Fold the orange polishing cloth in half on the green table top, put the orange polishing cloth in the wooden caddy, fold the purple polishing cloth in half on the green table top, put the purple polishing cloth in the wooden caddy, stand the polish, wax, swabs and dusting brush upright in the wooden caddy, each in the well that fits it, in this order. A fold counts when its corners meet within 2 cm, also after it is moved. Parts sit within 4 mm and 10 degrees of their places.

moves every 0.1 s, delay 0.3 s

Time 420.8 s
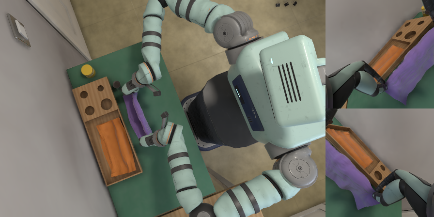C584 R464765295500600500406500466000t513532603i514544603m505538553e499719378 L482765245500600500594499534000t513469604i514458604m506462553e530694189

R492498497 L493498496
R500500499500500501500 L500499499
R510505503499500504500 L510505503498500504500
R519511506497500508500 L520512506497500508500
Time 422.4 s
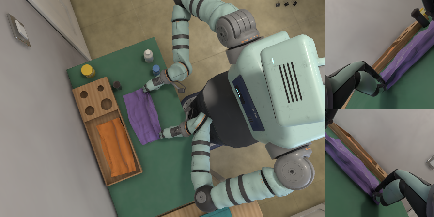C584 R482787301458589484416455470000t513532603i514545603m505538553e521739387 L499787252458589485584545530000t513469604i514458604m506462553e539732195

hold
hold
Ri501495498 L501499499
R501498500t500502500i500499500m500500502 Lt501495498i501501499m500500502
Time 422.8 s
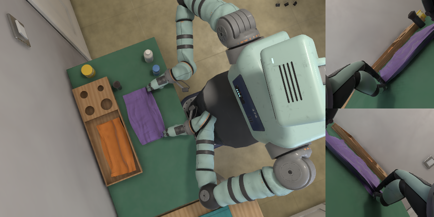C584 R484788302456588484417453470000t513532603i514545603m505538553e525740388 L502788253456589485583546530000t513469604i514458604m506462553e543739195

Rt500493502i499509502m500497504 Lt500505500i499490501m500500504e504504499
Rt500487502i499515502m500499508 Lt500512501i498483502m500502507
Rt500487502i499514502 Lt500514501i498483502m500501507
Rt499488501 Lt500512501i499490501
Rt499487501m500500502 Lt500513501
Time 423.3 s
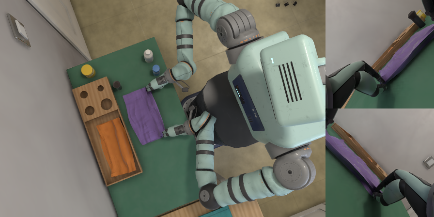C584 R484788302456588484417453470000t513531603i514546604m506537555e524740388 L502788252456589485583546530000t513469604i514455604m506463555e544740195

Rt499486501 Lt500513501
Rt500485501 Lt500514501
R502500500t500485502 Lt499515502
Rt500484502 Lt499515502
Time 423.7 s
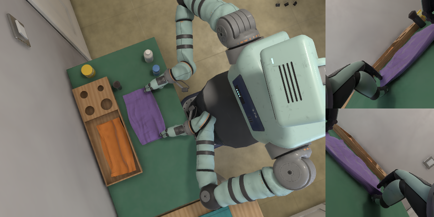C584 R484788302456588484417453470010t513526603i513560606m506537561e524740388 L502788252456589485583546530010t513475603i513440606m506464562e544740194

R502500500t500484502 L502500500500500500500t499516502
R502500500t499483502 L502500500t499516502e505505500
R502499500t499483501 L502499500t500517502e507507499
R502498500t499483501 L502499500e506506499
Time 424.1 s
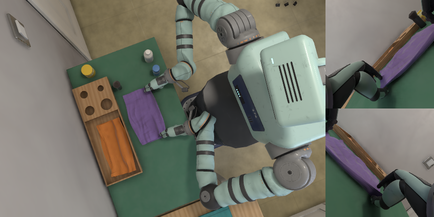C584 R484787302455588484417453470013t513523603i513560606m506536562e524740388 L502787252456589485583546530013t513477603i513439606m506464562e544740194

R502498500 L502498500t500515501e505506499
R502495500 L502495501e506506499
R501485500500500499500 L502485501e509508497
R500476500501500498500t500492500 L501476500501500498500e512510496
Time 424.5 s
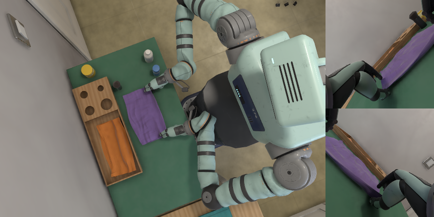C584 R484786302456588484417453470018t513518604i513560606m506536562e524740388 L501786252456588484583547530018t513482605i513439606m506464562e547742194

R502476499503500493500t501506500 L502477500503500492500t500493500e512510498
R504481498505500486500t501511500 L503482501504500487500t500489499e507506500
R505487499507500483500t501511500 L504487502506500484500t500489499e503503502
R505491499507500482500 L504492503506500483500e501503503
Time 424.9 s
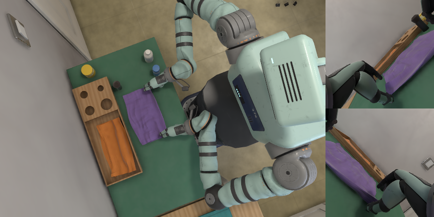C584 R484781302457589484416455470030t512505605i513560606m506536562e523738389 L502781253458589485584545530030t513494605i513439606m506464562e551746192

R505493499506500482500 L504494503506500484500e500503505
R505493499506500484500 L504494503506500485500e500503505
R505494499505500488500 L504495502504500488500e498499504
R504496499503500491500 L503496501503500492500e495496501
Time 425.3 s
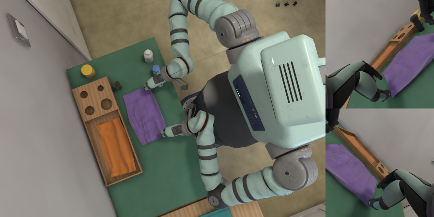C584 R486775302480598493408478467019t513516605i513560606m506536562e516733388 L504775254480598493592521533019t513483604i513439606m506464562e553748193

R503497500502500495500 L502497501502500496500e496496499
hold
hold
hold
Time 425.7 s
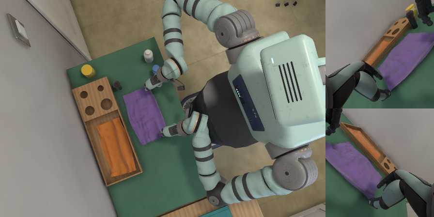C584 R488774302499600499406499466018t513517605i513560606m506536562e511730385 L505774255498600499594502534019t513483604i513439606m506464562e552748195

R501499499
R499500499 L500499499
R491504496499499501500 L493503496499500501500
R482508494499499502500 L485508493499499501500
R475512492499499503500 L478513491500499502500
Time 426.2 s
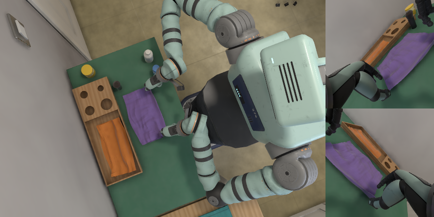C584 R489774302500600500406500466018t513517605i513560606m506536562e510729385 L505774255500600500594500534019t513483604i513439606m506464562e552748195

R473515491499499503500 L477515491500499502500
R481518494 L484516494
R492518497 L493517497500500501500e498497498
R499517499499500501500 L499517499
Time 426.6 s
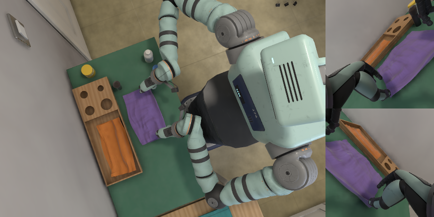C584 R481777300498600499406498465018t513517605i513560606m506536562e510731383 L499778253498600499594502535019t513483604i513439606m506464562e550745193

R501515500 L501515499
R501508499500500501500 L502508499
L501502499
Rt500501500
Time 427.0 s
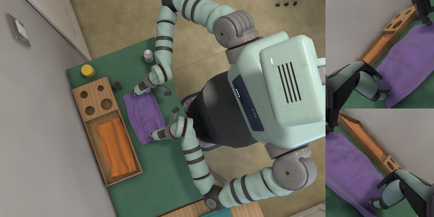C584 R475786298497600498407496465018t513517605i513560606m506536562e510735381 L494786251497600499593503535019t513483604i513439606m506464562e549744192

hold
R501499500t500502499 Lt500499500
hold
hold
hold
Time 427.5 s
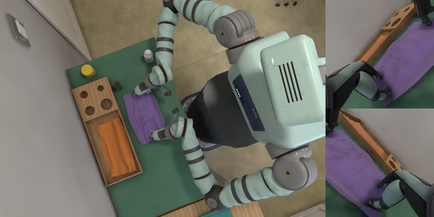C584 R475788298496600498407496465018t513517605i513560606m506536562e511736381 L494788251497600499594503535019t513483604i513439606m506464562e550745192

Rt500501500 L502499500
R504499501 L503499500
R507499502 L504499501t499499500
R508499502 L505499501
R508499502 L505499501
R508499502t500498501e500497502 L505499501
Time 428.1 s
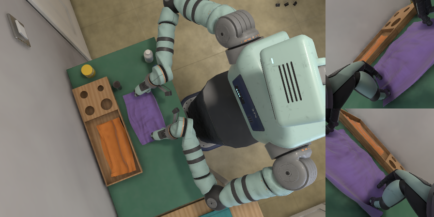C584 R476788299496600498407496465016t513520604i513560606m506536562e511736381 L494788251497600499594503535017t513481604i513439606m506464562e550745192

R508499502e500497502 L505499501
R508499502t500496501 L505499501t500502501
R508499502 L505499501
R508499503t499495501 L506499501t500503501
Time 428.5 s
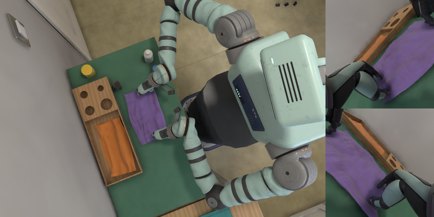C584 R479788300496600498407495465015t513521604i513560606m506536562e512736382 L496788252497600499593503535016t512480604i513439606m506464562e551746193

R508499503 L505499501
Rt499495500 L504499501t500504500
Lt500504500
Rt500495500 Lt500504500
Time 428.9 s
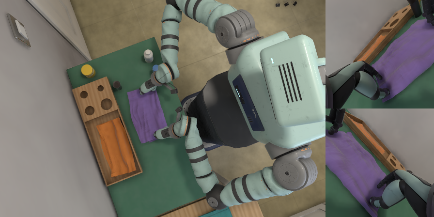C584 R482788301496600498407496465015t513520605i513560606m506536562e514735384 L498788253497600499594503535016t512480605i513439606m506464562e551746193

hold
Lt501504500
L501499500501500498500
L501499500502500495500
R502499500 L503499500
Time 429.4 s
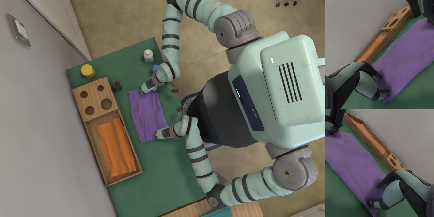C584 R482788301496600498407496465018t512518604i513560606m506536562e514735384 L498788253497600499594503535018t512482605i513439606m506464562e552747193

R503499500 L506499501t500499500
R504499500 L507500502t499498500
R504499500 L508500502i500502499e500501501
R504499500t500498501 L508499502t500498500e500501500
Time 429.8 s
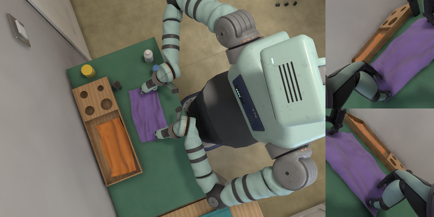C584 R483788301496600498407496465018t513517604i513560606m506536562e514735384 L499788253502600501594498535022t513485605i512438606m506464562e552747193

R504499500 L508499502i500504499e502502501
R503499500 L508499502e502502501
R503499501t500498500 L508499502i501502500
R504499501 L508499502
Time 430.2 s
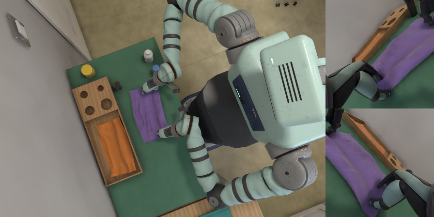C584 R484788301496600498407496465018t512517605i513560606m506536562e515736384 L502788254501600500594499535019t513483605i512439605m506464562e552748193

L507499502
Rt500497500 L505499501
R502499500 Li500501500
hold
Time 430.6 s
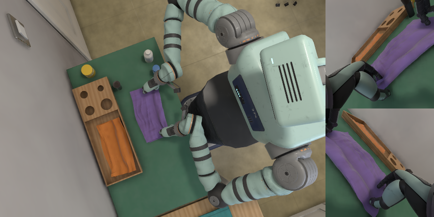C584 R485788302496600498407496465017t513518605i513560606m506536562e515736385 L505788255501600501594498535018t513482605i513440605m506464562e553749193

hold
R501499499
hold
Li499500500
hold
Rt501498500
hold
Li500500501
R502499500
R505499500
R507499501 Li500499500
R507499501
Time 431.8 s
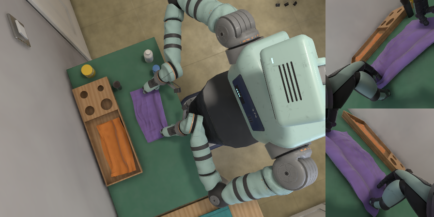C584 R485788302496600498407496465018t513518604i513560606m506536562e515736385 L505788255502600501594498535018t513482605i513440605m506464562e554749194

R507499501
R507499501
R506499501t500498501
hold
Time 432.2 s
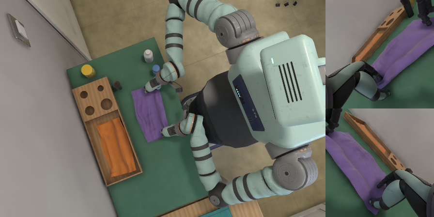C584 R487788302496600498407496465018t513518604i513560606m506536562e516736385 L505788255501600501594498535018t513482605i513440606m506464562e554749194

R502496500 Li499498500
R502490500
R503484501500501500500t500495500i500504500
R506482502501503499500i500506500
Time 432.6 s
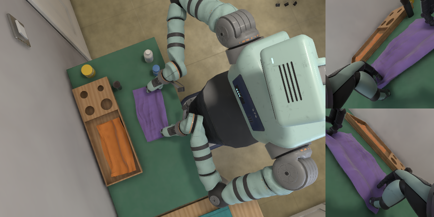C584 R489788303496600498407496465016t513519604i513560606m506536562e517737386 L505788255501600500594498535018t513482605i513440606m506464562e554749194

R508484502501504498500
R507489502501504497500
R506494501501503498500
R503497500 Li500498500
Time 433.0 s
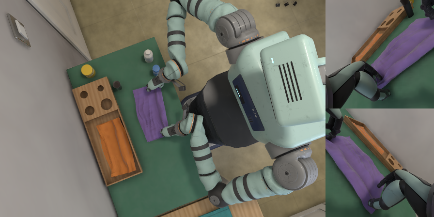C584 R490783303497600499406497467023t513514605i513563606m506536562e517735387 L505788255501600500594498535018t513482605i512440605m506464562e554749194

R502498500
hold
hold
R490498496500501500500e493498496
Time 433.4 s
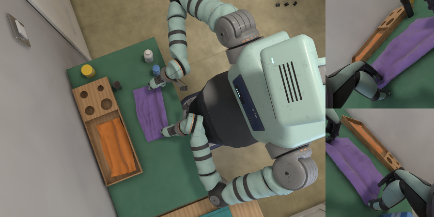C584 R492780304500600500404500471025t513513605i513566606m506536562e517736386 L505788255502600500594498535018t513482605i512439605m506464562e554749194

R479498493500502501500e488498492
R473500491500503501500e487499489 Li500499500
R471502491500503501500
R479507494499502502500
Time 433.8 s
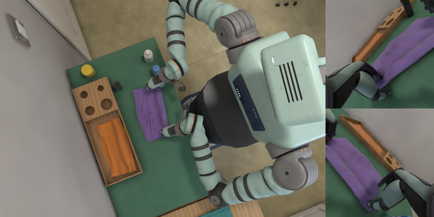C584 R489780303499600500404499472025t513513605i513566606m506536562e516735386 L505788255501600500594498535018t513482605i512439605m506464562e554749194

R490513497
R497515498
R500513499 Li500499500
R502508500
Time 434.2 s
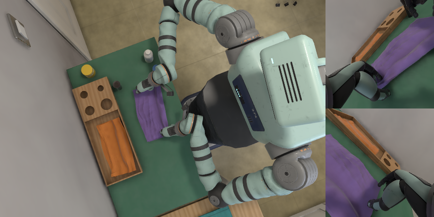C584 R478783300498600499403498475025t513513605i513566606m506536562e511736381 L505788255502600500594498535018t513482605i513439605m506464562e554749194

hold
hold
R501498499
hold
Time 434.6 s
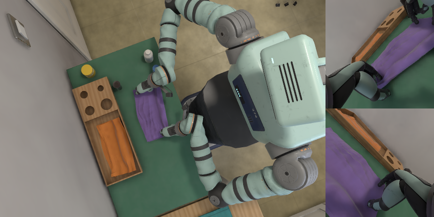C584 R478788300498600499403497475025t513513605i513566606m506536562e513738380 L505788255502600500594498535018t513482605i513439605m506464562e554749194

hold
R501499500
hold
R504499500
R506499500 Li500500501
R507499501
R508499501
R508499501t499499500
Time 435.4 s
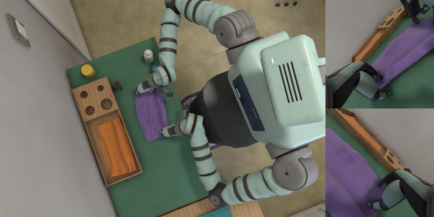C584 R479788300498600499403497475025t513513605i513566606m506536562e513738381 L505788255502600501594498535018t513482605i513439605m506464562e554749194

R507499501
Rt499498499
R502499500
hold
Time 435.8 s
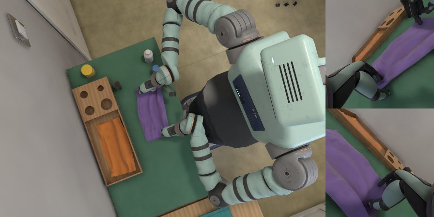C584 R481788301497600499403497475024t513514605i513566606m506536562e515739381 L505788255501600500594498535018t513482605i513439606m506464562e554749194

Li500500499
R501496500
R503488500 L502500500
R506480501t500503501i500497500 L503499500
R516481504501501499500i500496499 L504499500
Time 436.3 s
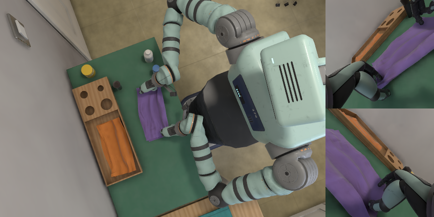C584 R482788301498600499403497475026t512513604i513566606m506536562e515739382 L505788255501600500594499535018t513482605i513439606m506464562e554749194

R526487508501503498500t501508500i501492499m500500499e505499506 L504499500
R526492508t501501500i500499500m500500501 L504499500
R521496506501502499500t500504499i500496499m500501500 L504499500
R512498503t500499500i499502500m500500501
